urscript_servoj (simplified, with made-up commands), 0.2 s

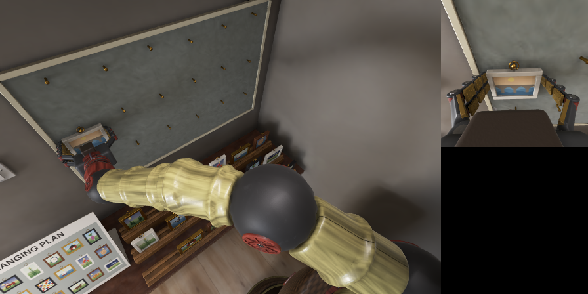R joints -30 28 28 68 63 -34 -50, 894 338 491, 97 -2 -26, -2 -100 1, 119. Torso joints 246. Base. Camera 257 293 1037, 49 -39 -78, -62 -79 1
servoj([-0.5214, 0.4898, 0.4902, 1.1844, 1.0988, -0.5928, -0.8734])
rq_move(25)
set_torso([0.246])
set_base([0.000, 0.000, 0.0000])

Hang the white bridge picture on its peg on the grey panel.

servoj([-0.5218, 0.4921, 0.4895, 1.1836, 1.1000, -0.5932, -0.8751])
rq_move(2)
set_base([0.000, 0.000, 0.0003])
